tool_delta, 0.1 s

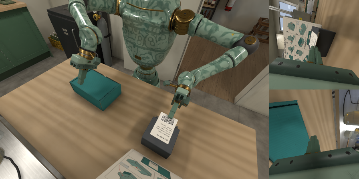R -246 409 414, -33 84 -44, -48 -55 -68, 0. L 167 465 267, -51 25 -82, 13 97 21, 0. Base. Camera 550, 2 74 67, 100 -2 0

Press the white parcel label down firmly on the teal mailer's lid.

R494496494516500500500 L500504500499500500499 B500500500
